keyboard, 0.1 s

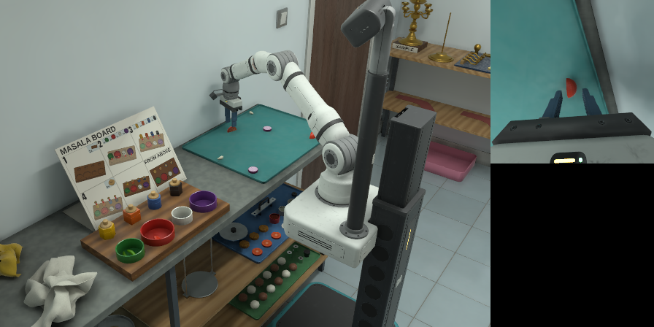R -58 995 2001, 0 100 0, -58 0 82, 39. Base. Camera 1043, 0 52 86, 100 -1 0

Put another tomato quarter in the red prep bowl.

> f9 x3
